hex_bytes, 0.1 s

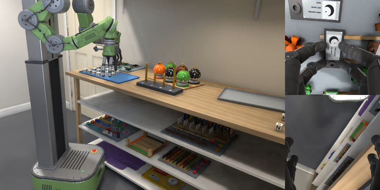R -173 317 1298, 0 100 0, 11 0 99, 126, tips 18 -74 147, 18 74 147, -18 74 147, -18 -74 147. L -227 446 2173, 1 100 -1, 63 0 78, 18, tips 18 17 146, 18 -17 146, -18 -18 146, -18 18 147. Base. Camera 478, 1 33 94, 100 -4 0

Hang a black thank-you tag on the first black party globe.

8008008008008008000008008008008008008008008008008008008007587D879F80980780FF9A800800800800800800800800800800800800800800800
